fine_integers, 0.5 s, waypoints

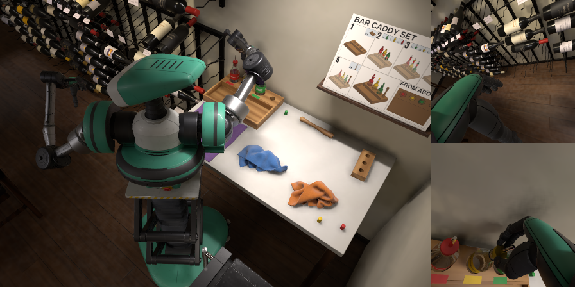R 673 -362 196, 3 0 -100, 54 -84 2, 19, tips 14 30 124, 23 64 125, 5 65 125, -10 43 55, -22 42 50. L 384 456 203, 0 0 -100, -100 0 0, 96, tips 15 12 123, 21 -106 124, 4 -106 125, -13 -107 122, -28 -104 102. Base. Camera -704 -238 1169, 64 3 -77, 3 -100 -1
67291,-36238,19611,30013,8847,402,1901,1394,3018,12358,2268,6357,12494,464,6480,12513,-1049,4293,5537,-2219,4212,5046,38403,45573,20251,22199,-22216,0,9600,1500,1198,12309,2112,-10565,12424,398,-10619,12530,-1257,-10691,12154,-2817,-10436,10223,0,0,0

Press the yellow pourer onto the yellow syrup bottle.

67350,-36224,18847,30012,8847,394,444,1720,6516,10758,2047,4328,11655,502,4610,11674,-1025,4275,5548,-2158,4161,5091,38399,45570,20256,22200,-22217,3,9600,1500,1198,12309,2112,-10565,12424,398,-10619,12530,-1257,-10691,12154,-2817,-10436,10223,3,3,0
